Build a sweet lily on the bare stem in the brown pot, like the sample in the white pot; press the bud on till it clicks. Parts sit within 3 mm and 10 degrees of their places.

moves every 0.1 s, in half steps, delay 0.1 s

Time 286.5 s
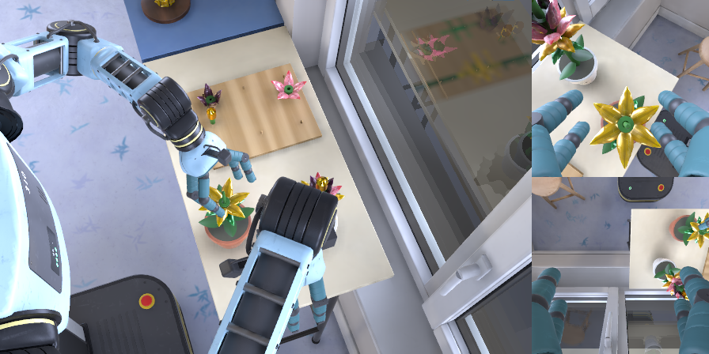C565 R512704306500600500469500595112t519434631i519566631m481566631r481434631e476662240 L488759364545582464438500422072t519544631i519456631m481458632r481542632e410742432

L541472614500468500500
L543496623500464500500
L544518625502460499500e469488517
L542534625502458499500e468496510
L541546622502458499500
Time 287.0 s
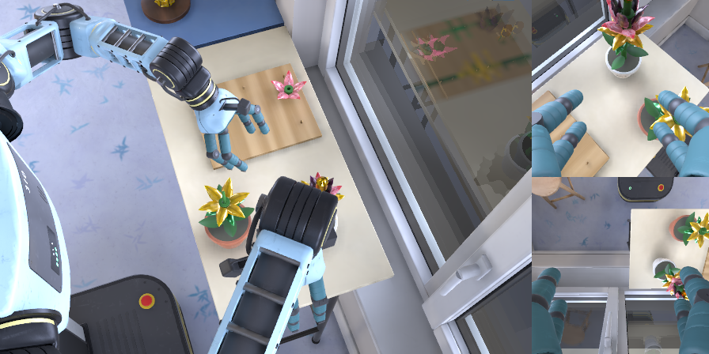C565 R512704306500600500469500595112t519434631i519566631m481566631r481434631e476662240 L496756387551582475457499410072t519544631i519456631m481456632r481544631e406736437

L539554620502458501500
L540562618502458501500
L538566615502458499500
L539568613502458499500
L537568613502458499500
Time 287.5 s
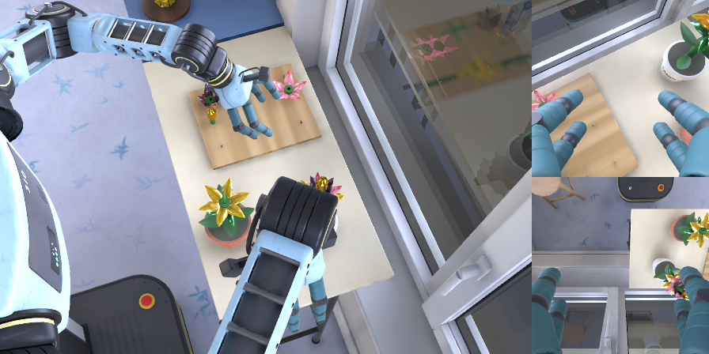C565 R512704306500600500469500595112t519434631i519566631m481566631r481434631e476662239 L505767411556582490483500401072t519544631i519456631m481456632r481544631e402737438

L537570611502458499500
L537570611502458499500
L537570611502458499500
L537568611501460498500
L536568608502464499500
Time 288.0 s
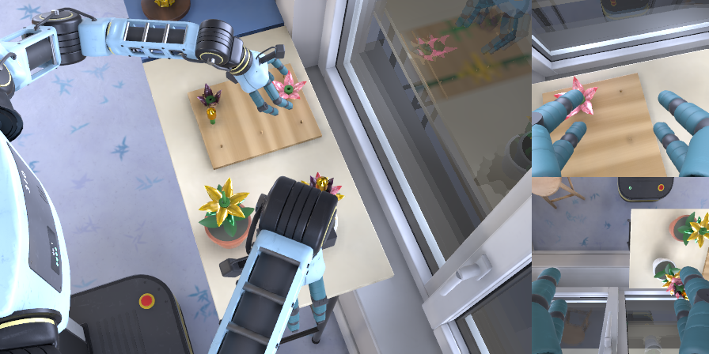C565 R512704306500600500469500595112t519434631i519566631m481566631r481434631e476662239 L513781433557582506512500401072t519544631i519456631m481456632r481544631e404739436

L533564604502470499500
L527556588502478499500
L522542568502486499500
L514528541
hold
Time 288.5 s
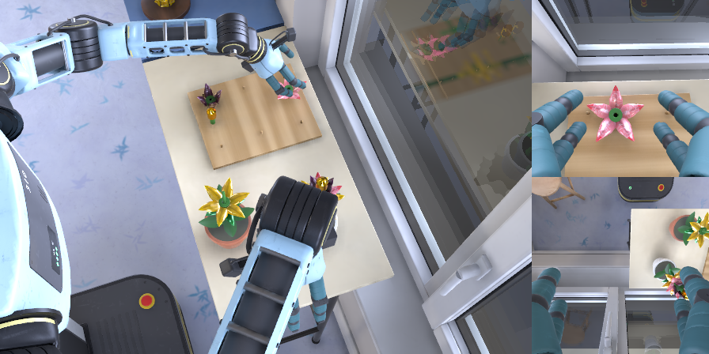C565 R512704306500600500469500595112t519434631i519566631m481566631r481434631e476662239 L519792452555582516528499404072t519544631i519456631m481456632r481544631e412740432

hold
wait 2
L498498499
L498502499t500495500i500505500m500504500r500496500
L499516498
L501534496t500495500i500505500r500496500
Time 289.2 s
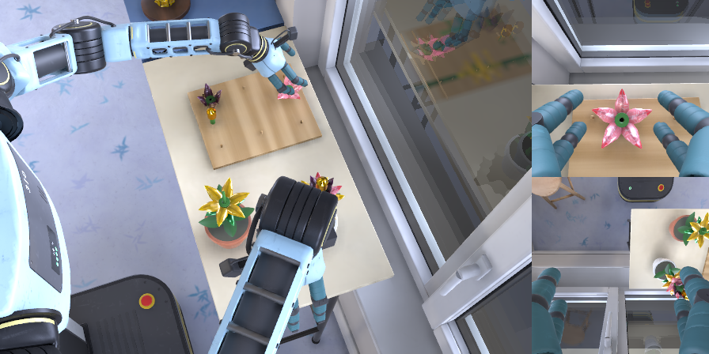C565 R512704306500600500469500595112t519434631i519566631m481566631r481434631e476662239 L520793454555582517529500404070t519543631i519457631m481457632r481543631e414740431

L501552496499502502500t500499500i500502500m500501500r500499500
L501562496t500494499i500510499m500510499r500490499
L499558496t500499500i500501500m500503500r500498500
L497548497
L497530497m500498500
